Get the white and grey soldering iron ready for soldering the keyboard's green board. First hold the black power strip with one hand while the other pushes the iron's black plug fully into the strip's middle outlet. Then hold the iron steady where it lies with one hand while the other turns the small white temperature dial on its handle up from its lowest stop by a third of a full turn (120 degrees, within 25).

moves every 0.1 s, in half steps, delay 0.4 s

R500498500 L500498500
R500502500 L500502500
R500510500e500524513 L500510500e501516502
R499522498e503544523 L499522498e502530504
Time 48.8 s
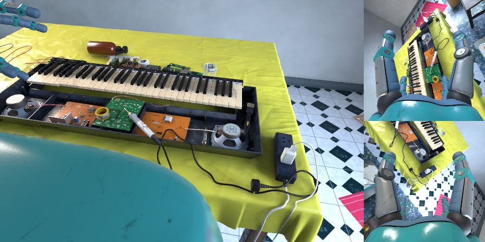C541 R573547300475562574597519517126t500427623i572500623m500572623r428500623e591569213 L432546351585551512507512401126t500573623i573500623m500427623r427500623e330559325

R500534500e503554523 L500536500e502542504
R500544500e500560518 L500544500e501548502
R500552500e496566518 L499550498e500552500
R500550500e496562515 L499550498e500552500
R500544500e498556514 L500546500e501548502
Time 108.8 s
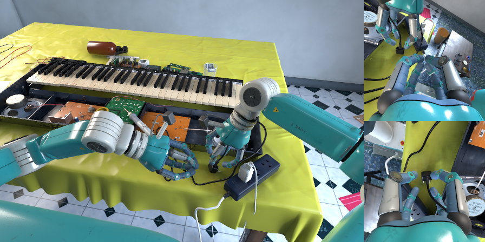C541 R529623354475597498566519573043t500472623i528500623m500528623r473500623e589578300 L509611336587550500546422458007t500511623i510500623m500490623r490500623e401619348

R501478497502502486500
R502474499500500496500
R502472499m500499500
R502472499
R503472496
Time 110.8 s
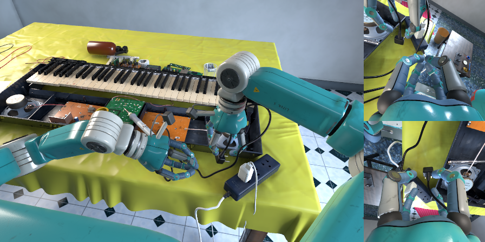C541 R530612353499600499571501571044t500472623i529500623m500528623r472500623e583569306 L507611336587550500546422458007t500511623i510500623m500490623r490500623e399619348

R479516490t500504499i496500499m500495499r505500499 L463496494
R487518491t500499500i502500501m500502501r498500501 L466494495
R493518495t500499500i501500501m500501501 L471494497
R497514499m500502501 L483496497
R500510500500502500500
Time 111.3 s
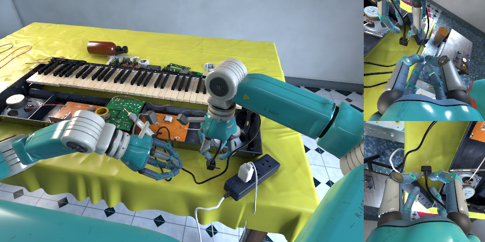C541 R524616352499600499571501570034t500476623i523500622m500523622r477500622e581571308 L497611335587550500546421458007t500511623i510500623m500490623r490500623e391620349

R502506499500512500500
R499500498500526500500
R499496498499544498500
R499494498499560498500
R501494497499570498500
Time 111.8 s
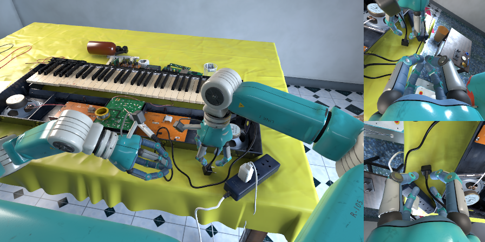C541 R523620351499600499574501568036t500475623i525500623m500525623r476500623e581573309 L493610335587550500546421458007t500511623i510500623m500490623r490500623e387621349

R501496497501574497500e501488497
R499496498501576497500
R499494498499578498500
R500494500499578498500
R500496500499576498500
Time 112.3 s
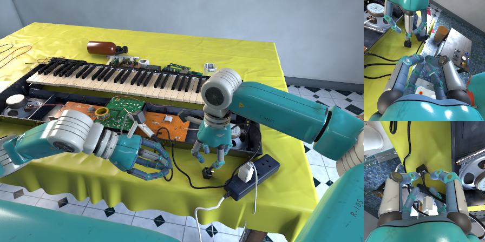C541 R524620351500600499599500511036t500475623i525500623m500525623r476500623e581571309 L494610335587550500546422458007t500511623i510500623m500490623r490500623e387621349

R499496498501576497500
R499496498501576497500
R499496498500568500500e502488495
R499496498500556500500
R499496498499540498500
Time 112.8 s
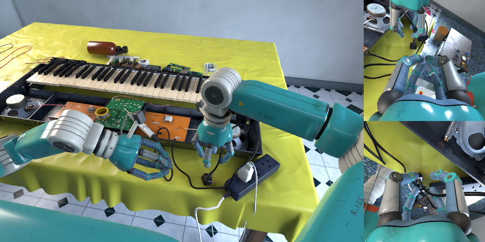C541 R523619351500600499581500441036t500475623i525500623m500525623r476500623e581570309 L494610335587550500546422458007t500511623i510500623m500490623r490500623e387621349

R501496497499528498500
R501496497500514500500
hold
Rm500499499
hold
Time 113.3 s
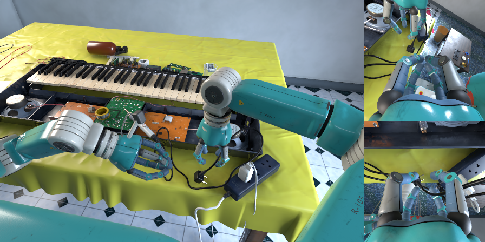C541 R524619351500600499550499414036t500475623i525500623m500525623r476500623e581568308 L494610335587550500546421458007t500511623i510500623m500490623r490500623e387621349

hold
hold
hold
hold
hold
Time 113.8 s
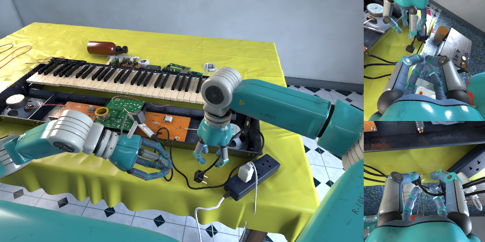C541 R524619351499600499550499414036t500475623i525500623m500525623r476500623e581568308 L494610335587550500546422458007t500511623i510500623m500490623r490500623e387621349

R491496500
R480496501
R472496503
R470494504502502499500m500500501
R473490505
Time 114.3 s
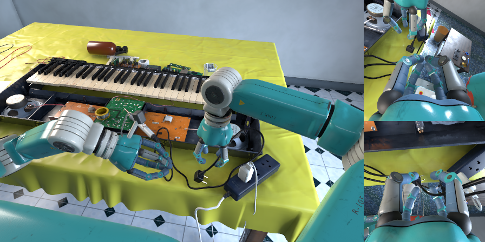C541 R522619351499600499550499414036t500475623i525500623m500525623r476500623e580568309 L494610335587550500546422458007t500511623i510500623m500490623r490500623e387621349

R473486505
R476484505m500499500
R479482506
R482482505
R487484505
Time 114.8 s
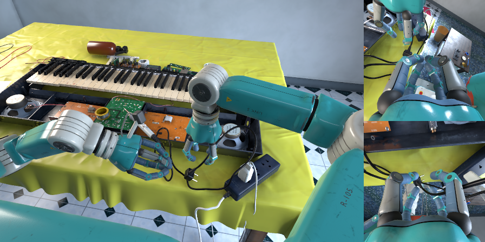C541 R515618353500600499550500413037t500475623i524500623m500525624r476500623e575567313 L494610335587550500546422458007t500511623i510500623m500490623r490500623e387621349

hold
R497494499
hold
hold
hold
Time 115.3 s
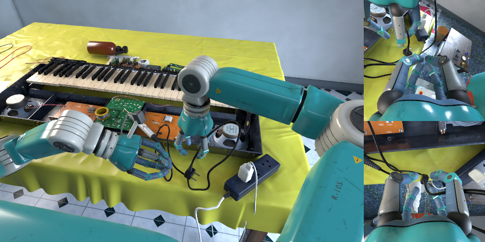C541 R511614355500600499550500413036t500475623i524500623m500525624r476500623e572566316 L493610335587550500546422458007t500511623i510500623m500490623r490500623e387621349

hold
hold
hold
hold
hold
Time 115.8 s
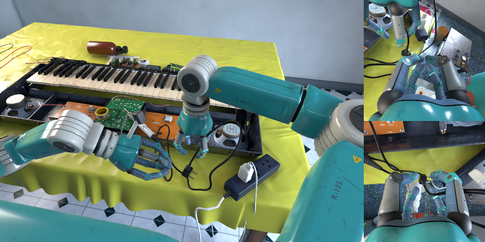C541 R511614355500600499550500413036t500475623i524500623m500525624r476500623e572566316 L494610335587550500546422458007t500511623i510500623m500490623r490500623e387621349

hold
hold
hold
hold
hold
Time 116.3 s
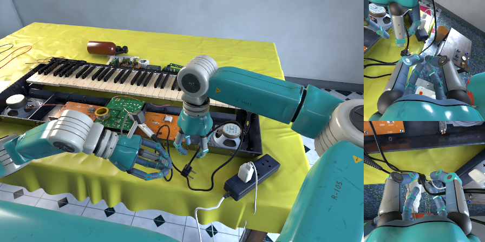C541 R511614355500600499550500413036t500475623i524500623m500525624r476500623e572566316 L494610335587550500546422458007t500511623i510500623m500490623r490500623e387621349

hold
hold
hold
hold
R510498502
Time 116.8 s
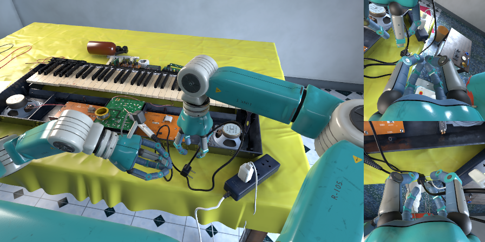C541 R511614355500600499550500413036t500475623i524500623m500525624r476500623e572566316 L494610335587550500546422458007t500511623i510500623m500490623r490500623e387621349

R521500505
R527502509
R530504512
R535504511
R532504511
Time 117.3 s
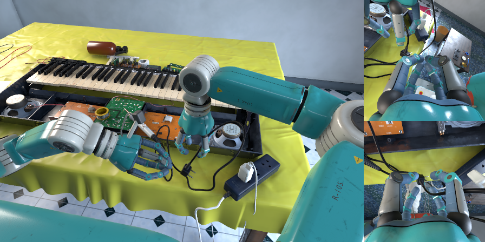C541 R514615356500600499550500413036t500475623i524500623m500525624r475500623e573566315 L494610335587550500546422458007t500511623i510500623m500490623r490500623e387621349

R528508511
R522514509
R513518504
R505518502500498500500t500495500i505500500m500504499r495500500
R499514494500494500500t500491500i509500500m500511499r491500500
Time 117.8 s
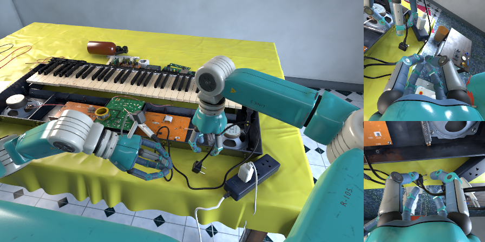C541 R522616359500600499550500413036t500475623i524500623m500525624r475500623e577568312 L493610335587550500546422458007t500511623i510500623m500490623r490500623e387621349

R494510488500492500500m500509499
R491508482500490500500m500506500
R488510481500490500500
R489510483
R492508484500498500500
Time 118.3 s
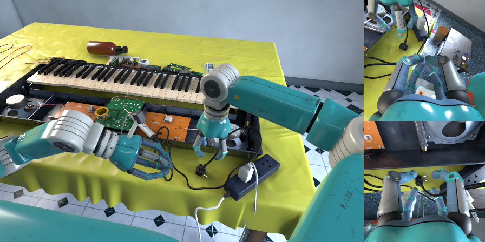C541 R524622359500600499553499415051t500468623i531500623m500532623r469500623e578570312 L494610335587550500546422458007t500511623i510500623m500490623r490500623e387621349

R493506486
R494506488
hold
R498498496
hold
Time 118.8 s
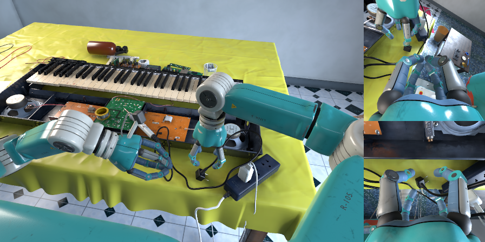C541 R521625354500600499557499418054t500467623i533500623m500534623r467500623e578571311 L494610335587550500546422458007t500511623i510500623m500490623r490500623e387621349

hold
hold
hold
hold
hold
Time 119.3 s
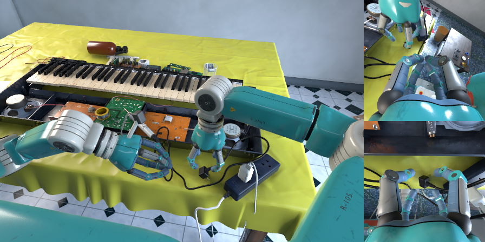C541 R521625354500600499557499418054t500467623i533500623m500534623r467500623e578572311 L494610335587550500546422458007t500511623i510500623m500490623r490500623e387621349

L485492501
R499498498 L469486505
R496500497500498491500 L459480507
R496500496498498483500 L454478507
R493500495497498477500 L450478507
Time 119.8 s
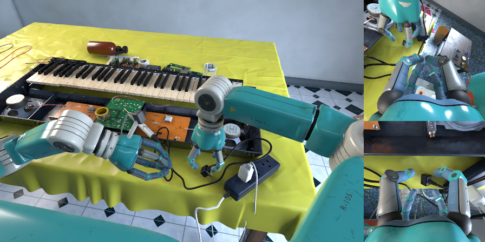C541 R521625354500600499557499418054t500467623i533500623m500534623r467500623e578572311 L492610335587550500546421458007t500511623i510500623m500490623r490500623e386621349

R493502495497498472500t500503500i496500500m500496500r504500500 L445478507
R493502495496498470500t500504500i495500500m500495500 L445476507
R493502495496498470500t500504500r504500500e454482530 L445476507
R492502493495498471500t500501500e450478530 L450476507
R492502493495498471500t500506498i491500497m500491497r509500497 L452478506
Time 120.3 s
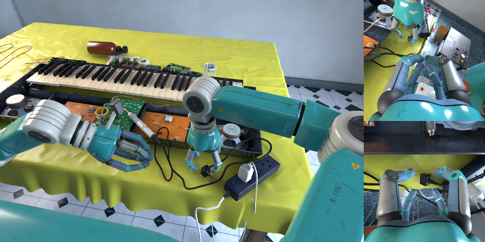C541 R520626353519598497557486419051t500468623i532500623m500532623r468500623e572570317 L478604338587550500546421458007t500511623i510500623m500490623r490500623e374618349

R493504495496498470500t500502499i496500499m500497499r503500499e445472523 L454480507
R493502495496498470500t500507498i490500497m500490497r509500497e438460520 L459480507e465494489
R492500493496498470500t500499501i500500501m500500501r500500501e437464518 L462482506
R495504494496498475500t500498502i505500502m500504502r496500502e443476515 L470486504
R496502496498498479500e445478512 L483490502
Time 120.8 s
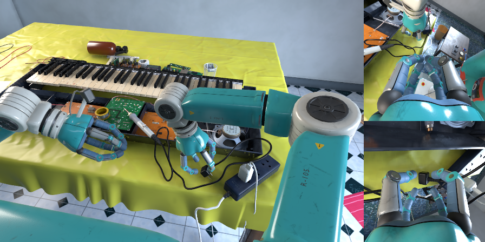C541 R518628352543590493552469421038t500473622i524500622m500525621r475500621e558565324 L466599340587550500546421458007t500511623i510500623m500490623r490500623e361614347

R496500496497498481500t500498501e451482509
L499498498
R499498498
R501498497500500500500
hold
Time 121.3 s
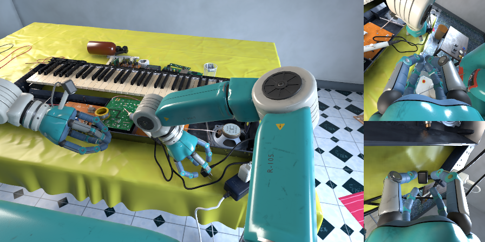C541 R517629351562578491545455423042t500472623i527500623m500527623r472500623e543557328 L459596341587550500545421458007t500511623i510500623m500490623r490500623e356613345

Rt500501500i499500500m500499500r501500500
R500498500492504502500t500505498i493500498m500493498r506500498e489494501
R502500504485506501500t500501500i499500500m500499500r501500500e481494503
R501500506481508503500
R503500505479510504500e482502505
R503500505479510502500e473498505
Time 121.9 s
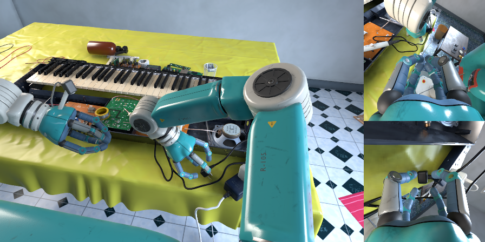C541 R517629350563577488544452424040t500473623i527500623m500527623r473500623e541556328 L459596341587550500545421458007t500511623i510500623m500490623r490500623e356613345

R501498506481508503500e476502505
R504502503484506504500e486502503
R508506498489504501500
R506508495
R508508494
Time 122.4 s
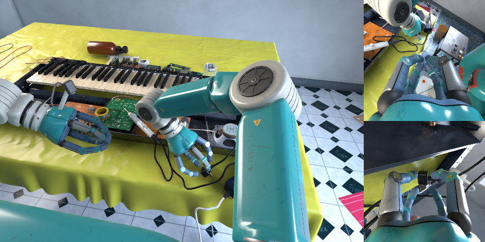C541 R518629352559574467539439431040t500473623i527500623m500527623r473500623e536557329 L459596341587550500545421458007t500511623i510500623m500490623r490500623e356614345

R508506494
R506504495
R503502496
hold
hold
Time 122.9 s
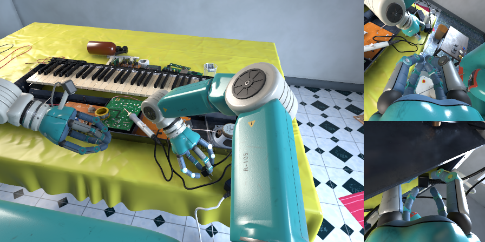C541 R520632351558573464538436433040t500473623i527500623m500527623r473500623e536558330 L459596341587550500545421458007t500511623i510500623m500490623r490500623e356614345

Rt500504500i496500500m500496500r504500500
Rt500505500i495500500m500495500r505500500
Rt500505500i495500500m500495500
Ri497500500m500495500r505500500
Rt500500499i500500499m500495500r505500500
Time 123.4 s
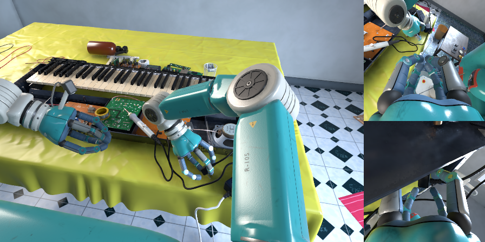C541 R520632351558573464538436433037t500475623i525500623m500525623r475500623e536558330 L459596341587550500545421458007t500511623i510500623m500490623r490500623e356614345

Rm500495500r505500500
Rm500495500r505500500
Rm500499500r505500500
Rt500499500r505500500
Rm500498499r502500499
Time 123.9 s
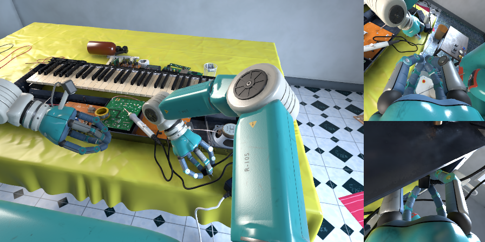C541 R520632351558573464538436433030t500476623i524500623m500519623r481500623e536558330 L459596341587550500545421458007t500511623i510500623m500490623r490500623e356614345

Rt500504499i493500498m500491497r507500497
Rt500509497i487500495m500485493r512500493
Rt500510496i485500494m500485493r513500493
Rt500507497i489500496m500490495r509500496
Rt500507497r507500496
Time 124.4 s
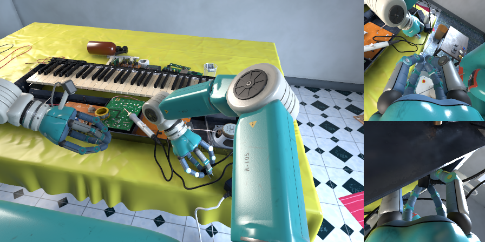C541 R520632351558573464538436433028t500476623i524500623m500517623r485500623e536558330 L459596341587550500545421458007t500511623i510500623m500490623r490500623e356614345

Rm500492496
hold
hold
R501488497505502509500
R500478496511504517500
R499470494515504521500
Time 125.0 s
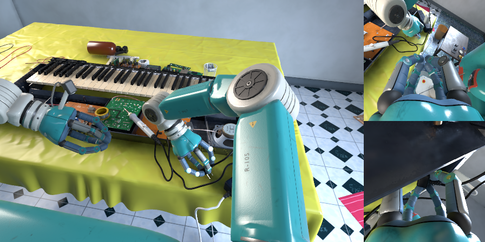C541 R520632351558573464538436433024t500477622i523500622m500514622r487500622e536558330 L459596341587550500545421458007t500511623i510500623m500490623r490500623e356614345

R496470493516504523500
R500474496517506525500i490499496r507499497e550468470
R504478498518506527500e551470468
R504482498518506527500t500509497i489499496r506499498e555482468
R504482498518506527500t500508497i490499496m500494497r505499498e557490467
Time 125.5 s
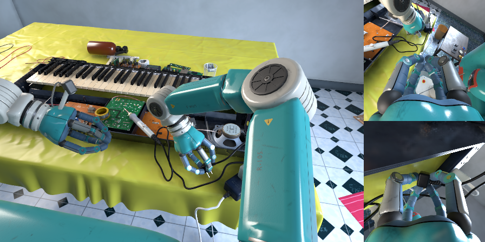C541 R520628350548582469544447427024t500477622i523500622m500514622r487500621e545552325 L459596341587550500545421458007t500511623i510500623m500490623r490500623e356614345

R505482497518504527500i490499496r505499498e555488463
R505480497517504525500i490498496r505498498e553490462
R504482498517506525500i490498496r505498498
R504486498516506523500i490498496r505498498
R504486498514504520500i490498496r505498497
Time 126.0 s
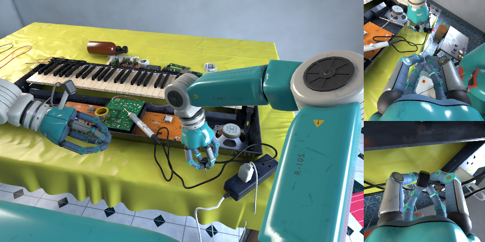C541 R520623350521597485551476417023t500477623i522500622m500513622r488500621e560546316 L459596341587550500545421458007t500511623i510500623m500490623r490500623e356614345

R503488496511502517500i490498496r505498497
R501492497505502511500i490498496r505498498
Rt500509496i490498496r505498498
Ri490498496r505497499
Ri490497496m501495498r505497498
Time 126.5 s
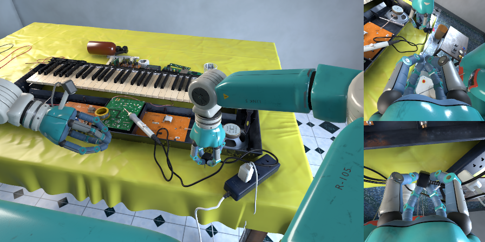C541 R520620350501600498550498414023t500477623i522500622m500513622r488500621e572546307 L459596341587550500545421458007t500511623i510500623m500490623r490500623e356613345

R501500497500498500500i490497496m501495498r505497498
R498510496500488500500i490497496r505497498
R495520494500478500500i490497496r505497498
R494526492500474500500i490497495m501494497r505497497
R495526494502472499500i490497495m501494497r505497497
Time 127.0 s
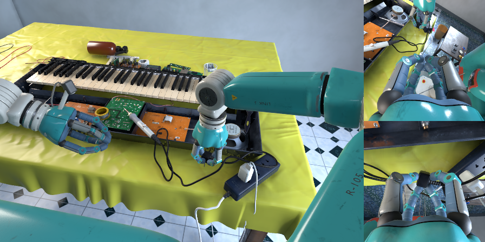C541 R520620350499600499550499413023t500477622i522500622m500513622r488500622e573546306 L459596341587550500545421458007t500511623i510500623m500490623r490500623e356613345

R497524495503478501500i490497496r505497498
R497522495501486502500t500509496i489497496m501495498r504497498
R498518496500492500500i489497496m501495498r504497498
R498514496i489497496m501495498r504497498
R499506498i489497496m501495498r504497498
